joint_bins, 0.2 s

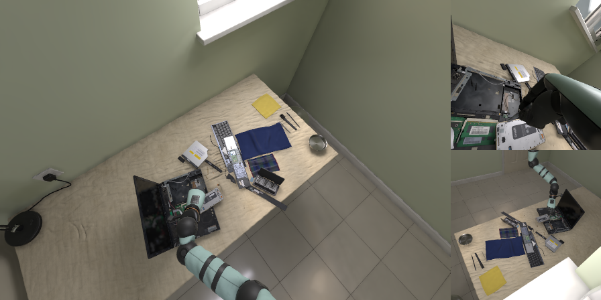R joints -27 1 74 54 -41 19, 425 17 879, 8 -4 -100, 76 -64 9, 0, tips 14 38 124, 21 53 125, 5 51 124, -12 43 55, -28 40 51. Torso joints 596. Base. Camera 246 -34 1777, 30 -22 -93, -59 -81 0

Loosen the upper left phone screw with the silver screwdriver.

117 161 79 178 114 164 0 128 128 128 128 128 128 128 128 128 128 128 128 128 128 128 128 128 128 128
